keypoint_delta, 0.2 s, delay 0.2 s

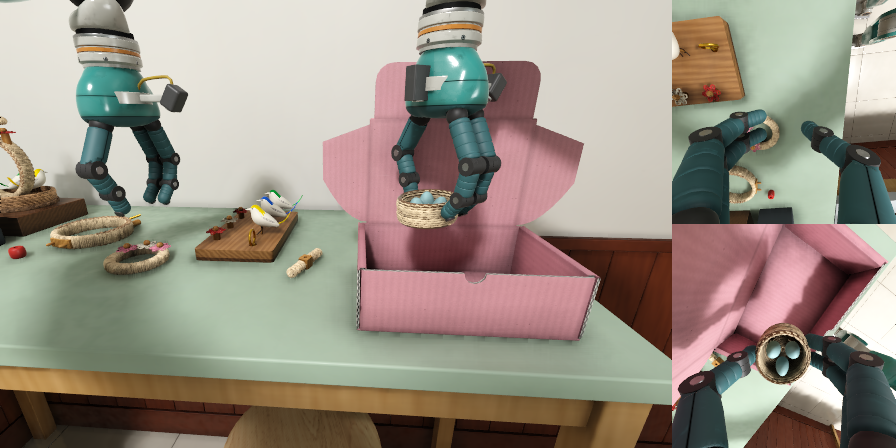R 110 88 346, 1 100 0, 49 -1 -87, 49, tips 0 -36 145, 12 29 146, -12 32 146. L -249 98 390, 0 100 0, -23 0 -97, 38, tips 0 28 145, 12 -27 147, -12 -27 147. Base. Head 5 19. Camera 224, 0 33 95, 100 0 0

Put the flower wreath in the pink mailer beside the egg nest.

R492511518506499488491500514t500510498i500494499m500492498 L425528533500501502500501502t500500500i500500500m500500500 B500500500
